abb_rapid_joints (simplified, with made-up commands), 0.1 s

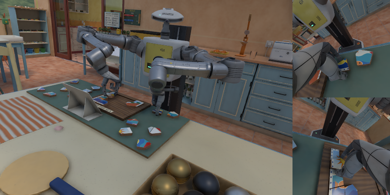R joints 92 42 -82 100 130 -78 -84, 532 -44 42, 7 -6 -100, -90 43 -9, 27, tips 14 20 134, 16 79 135, 7 48 68, -11 47 60. L joints 69 69 -63 111 128 -93 -95, 486 261 27, -2 -1 -100, 88 47 -2, 29, tips 13 -18 134, 16 -80 135, 7 -47 80, -11 -43 71. Torso joints 528. Base. Camera 1250 690 444, -77 -52 -37, -58 81 8
T_ROB_R: MoveAbsJ [92.4,42.1,-82.3,99.9,129.8,-78.1,-84.3], v10, fine, tool0;
T_ROB_R: g_MoveTo 27.3;
T_ROB_R: Set_thumb [13.6,20.2,133.9];
T_ROB_R: Set_index [15.8,78.9,135.4];
T_ROB_R: Set_middle [7.1,48.4,67.5];
T_ROB_R: Set_ring [-10.7,47.0,60.1];
T_ROB_L: MoveAbsJ [68.6,68.5,-63.1,111.2,128.4,-92.7,-94.5], v10, fine, tool0;
T_ROB_L: g_MoveTo 29.4;
T_ROB_L: Set_thumb [13.2,-18.2,134.2];
T_ROB_L: Set_index [16.0,-80.4,135.4];
T_ROB_L: Set_middle [7.0,-47.2,79.7];
T_ROB_L: Set_ring [-10.6,-43.4,70.9];
Set_torso [527.9];
Set_base [0.0,0.0,0.0];

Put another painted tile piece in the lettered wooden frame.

T_ROB_R: MoveAbsJ [92.3,42.1,-82.3,99.7,129.9,-78.2,-84.5], v10, fine, tool0;
T_ROB_R: g_MoveTo 27.6;
T_ROB_R: Set_thumb [13.7,19.5,133.9];
T_ROB_R: Set_index [16.5,78.4,135.3];
T_ROB_R: Set_middle [7.1,48.5,67.5];
T_ROB_R: Set_ring [-10.7,47.1,60.1];
T_ROB_L: MoveAbsJ [68.5,68.5,-63.2,111.1,128.5,-92.8,-94.6], v10, fine, tool0;
T_ROB_L: g_MoveTo 23.7;
T_ROB_L: Set_thumb [13.2,-22.2,134.2];
T_ROB_L: Set_index [16.0,-75.4,135.4];
T_ROB_L: Set_middle [7.0,-47.4,79.3];
T_ROB_L: Set_ring [-10.6,-43.3,70.3];
